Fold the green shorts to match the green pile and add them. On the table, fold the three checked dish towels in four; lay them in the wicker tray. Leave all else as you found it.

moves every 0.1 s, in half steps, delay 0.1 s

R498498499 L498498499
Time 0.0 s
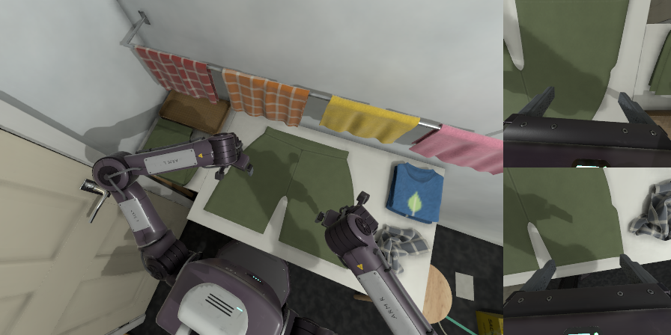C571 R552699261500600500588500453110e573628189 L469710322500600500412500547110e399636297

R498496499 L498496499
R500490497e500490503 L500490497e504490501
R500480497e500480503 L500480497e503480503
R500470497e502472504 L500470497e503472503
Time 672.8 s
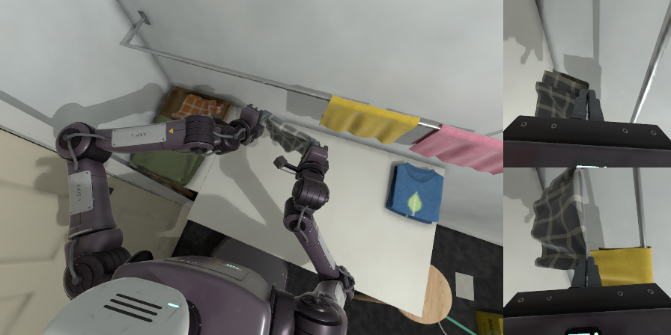C571 R534663325519550585533416542002e546695220 L500663351551554567533416543003e388619308

Re522482533
Re522480533
hold
hold
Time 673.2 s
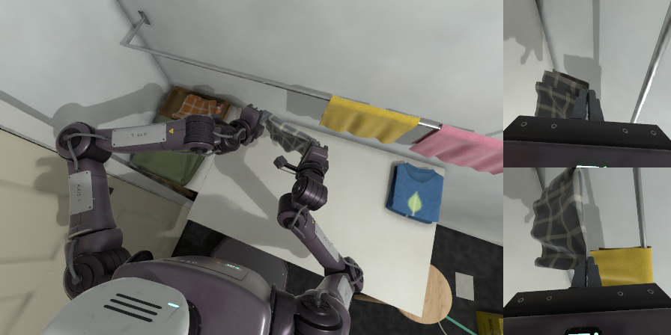C571 R534663325519550585533416542002e552691226 L500664351551554567533416543003e388619308

hold
hold
hold
Le504478498
Le510452495
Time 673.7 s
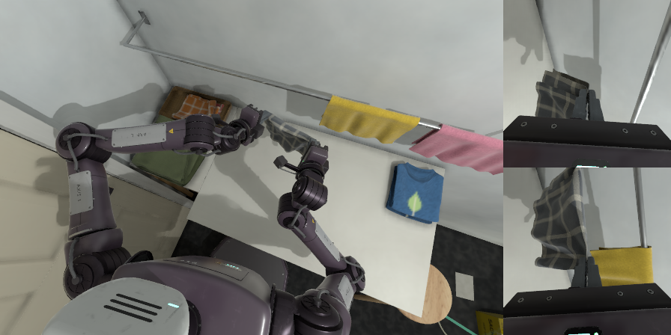C571 R534663325519550585533416543002e553691226 L500663351551554567533416543003e388619308

Le514438491
Le516436488
L500498497e520438486
Le523438483
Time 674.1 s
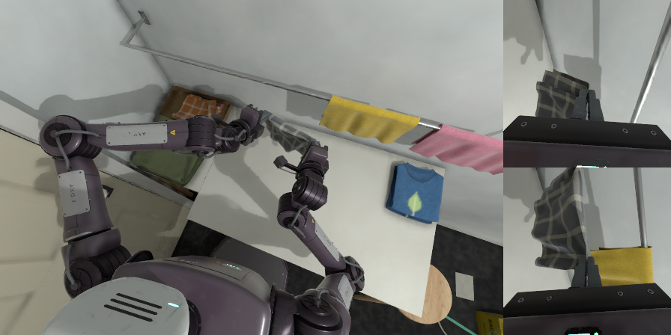C571 R534663325519550585533416543002e552691226 L500663351551554567533416543003e390606306

Le526438480
Le528440477
Le530444475
L497498497e523466483
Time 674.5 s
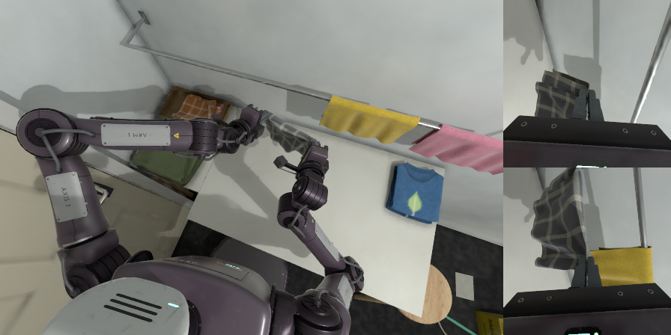C571 R534663325519550585533416543002e552691226 L500663351551554567533416543003e396592301

Le508488494
hold
hold
hold
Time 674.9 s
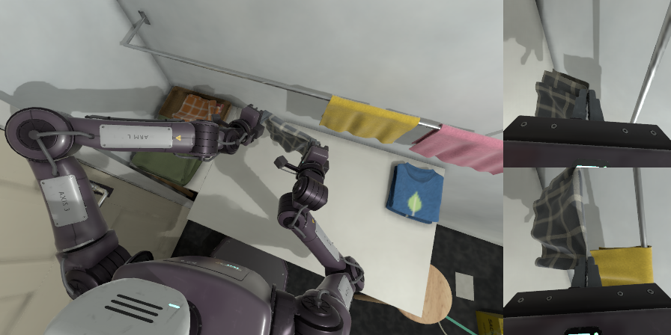C571 R534663325519550585533416543002e552691226 L500663351551554567533416543003e398587298

hold
hold
B500500501
B500502511
B501506528
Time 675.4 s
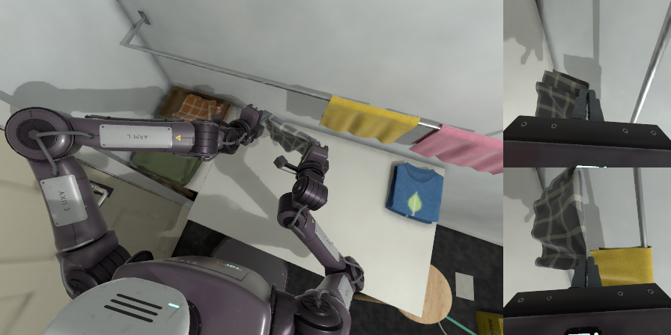C571 R534663325519550585533416543002e552691226 L500663351551554567533416543003e398587298

B501510544
B501512554
B501513557
B501511552
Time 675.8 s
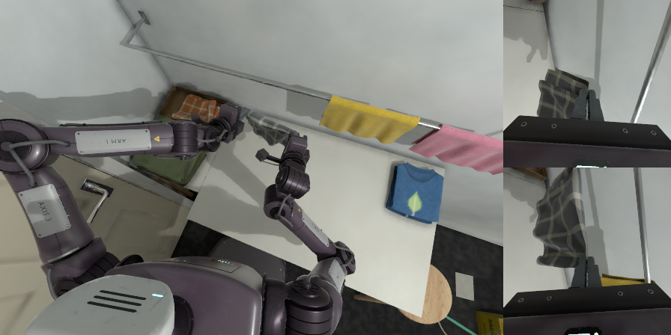C571 R516663334508550586528416546002e546691239 L478664357542554573528416547003e384587292

R501498493500500500500 B500508539
B500504520
hold
hold
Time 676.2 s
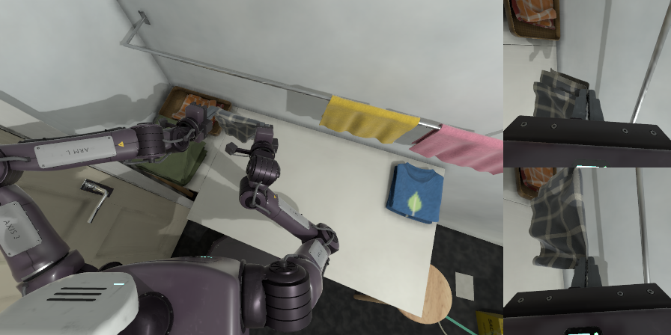C571 R495663341498550587521416549002e538691250 L455663359534554577521416549003e370587283

hold
hold
R494496498
hold
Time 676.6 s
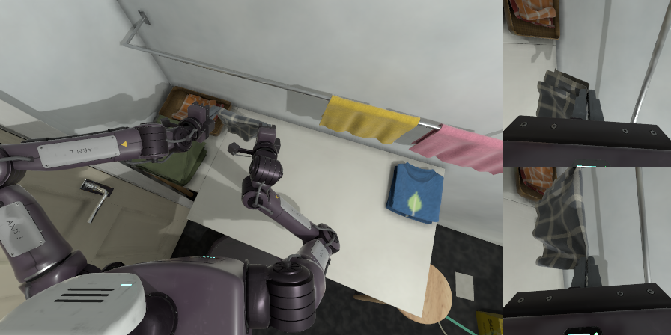C571 R497664341498550586522416549002e538691250 L457664359534554577522416549003e371587283

hold
hold
hold
hold
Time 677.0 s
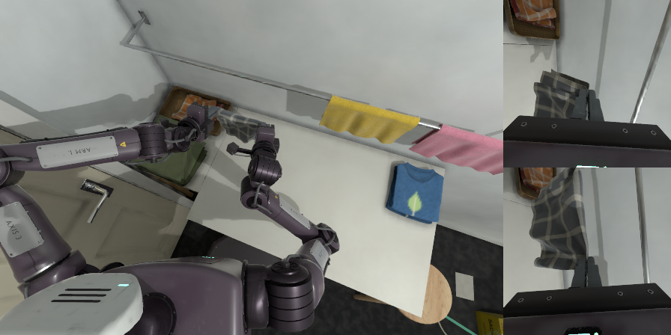C571 R496663341498550587522416549002e538691250 L457663359534554577522416549003e371587283

hold
hold
hold
hold
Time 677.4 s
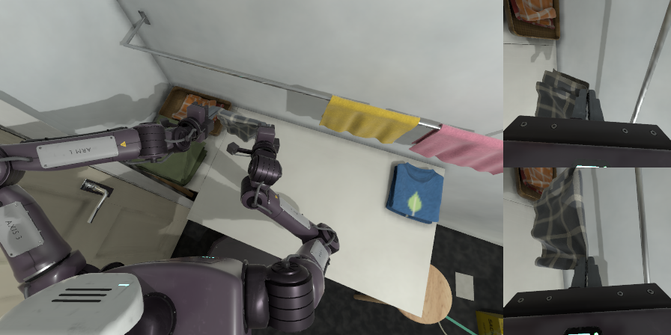C571 R496663341498550586522416549002e538691250 L457663359534554577522416549003e371587283

hold
hold
hold
R488498505500498500500 L489498506500498500500
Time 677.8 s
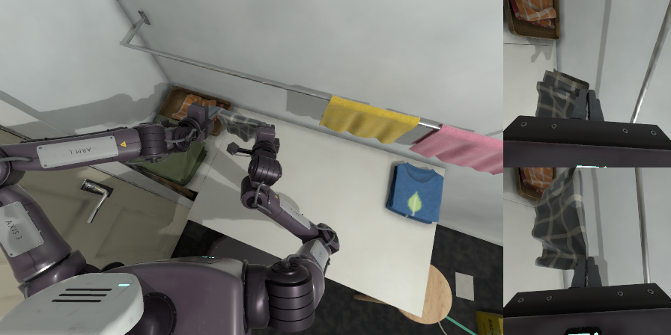C571 R496663341498550586522416549002e538691250 L457663359534554577522416549003e371587283

R477496517502496501500 L477498517
R466496526502496501500 L466500526502496501500
R458498533502496501500 L460498531502496501500e479518503
R458496535502494501500 L458498533502496501500e470528503
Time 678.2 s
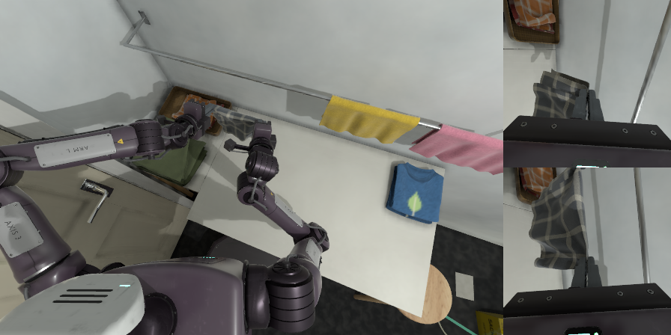C571 R492663345496550587521416550002e530693252 L453664363532554578522416550003e369588283

R458496533502494504500 L458498533502494501500
R458496533503494503500 L460498531502494501500
R462494531502494501500 L464496529502496501500
R472496523502496501500 L470498525502496501500
